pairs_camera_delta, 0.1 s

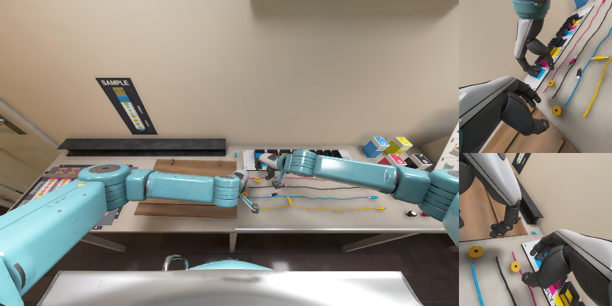R 143 83 650, -3 61 80, -50 -70 51, 38, tips 15 20 124, 24 74 126, 7 73 125. L 43 140 602, 1 61 79, -34 75 -57, 38, tips 15 -21 124, 24 -73 125, 6 -74 125. Base. Head 0 50. Camera 629, 0 -64 -77

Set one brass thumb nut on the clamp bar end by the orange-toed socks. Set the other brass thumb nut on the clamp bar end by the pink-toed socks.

R: position x=-2 y=+4 z=+5 grip=-1 thumb thumb_x=+0 thumb_y=+0 thumb_z=+0 index index_x=+0 index_y=+0 index_z=+0 middle middle_x=+0 middle_y=+0 middle_z=+0 | L: position x=+3 y=+3 z=+5 grip=+1 thumb thumb_x=+0 thumb_y=+0 thumb_z=+0 index index_x=+0 index_y=+0 index_z=+0 middle middle_x=+0 middle_y=+0 middle_z=+0 | base forward=+0 left=+0 turn_left=+0.0 | head pan=-0.1 tilt=-0.1
